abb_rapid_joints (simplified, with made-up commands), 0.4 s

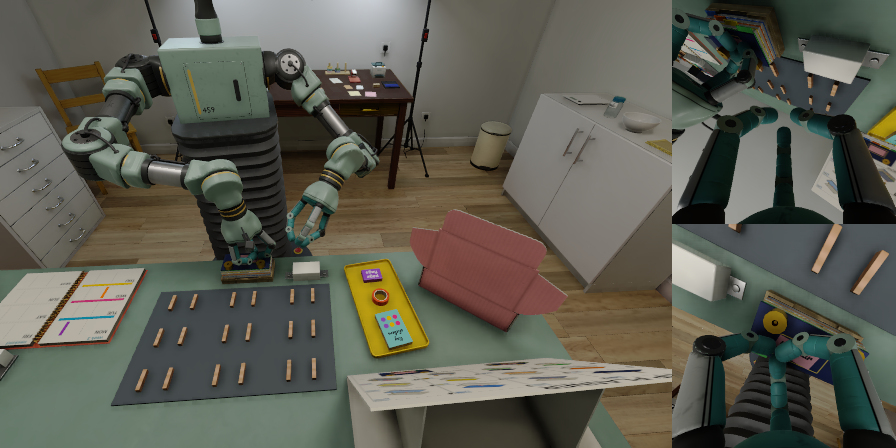R joints 81 10 -94 82 108 -89 -155, 521 44 39, 4 14 -99, -26 -95 -15, 7, tips 0 -19 131, 6 -4 123, -7 -4 123. L joints 31 36 -20 112 87 -85 -11, 560 160 119, 52 -60 -60, -7 67 -74, 18, tips 0 17 146, 15 -9 146, -15 -9 147. Torso joints 353. Base. Camera 1114 117 627, -75 18 -64, 23 97 1
T_ROB_R: MoveAbsJ [80.7,9.6,-94.1,82.2,107.6,-88.6,-155.4], v10, fine, tool0;
T_ROB_R: g_MoveTo 6.7;
T_ROB_R: Set_thumb [0.0,-18.5,131.5];
T_ROB_R: Set_index [6.4,-4.3,122.6];
T_ROB_R: Set_middle [-6.9,-3.8,123.2];
T_ROB_L: MoveAbsJ [31.2,35.7,-20.5,111.8,87.1,-84.7,-10.8], v10, fine, tool0;
T_ROB_L: g_MoveTo 17.9;
T_ROB_L: Set_thumb [0.0,17.0,146.2];
T_ROB_L: Set_index [14.5,-8.5,146.3];
T_ROB_L: Set_middle [-14.7,-8.6,146.6];
Set_torso [353.1];
Set_base [0.0,0.0,0.0];

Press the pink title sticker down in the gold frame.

T_ROB_R: MoveAbsJ [80.2,10.3,-94.5,82.8,107.2,-88.6,-155.4], v20, fine, tool0;
T_ROB_R: g_MoveTo 8.4;
T_ROB_R: Set_thumb [0.0,-17.3,132.9];
T_ROB_R: Set_index [-8.7,-4.4,108.8];
T_ROB_R: Set_middle [8.3,-4.5,110.1];
T_ROB_L: MoveAbsJ [31.3,35.6,-20.5,111.8,87.1,-84.8,-10.7], v10, fine, tool0;
T_ROB_L: g_MoveTo 17.7;
T_ROB_L: Set_thumb [0.0,17.1,146.2];
T_ROB_L: Set_index [14.9,-7.8,146.3];
T_ROB_L: Set_middle [-14.1,-8.1,146.9];
Set_base [0.0,0.1,0.0];
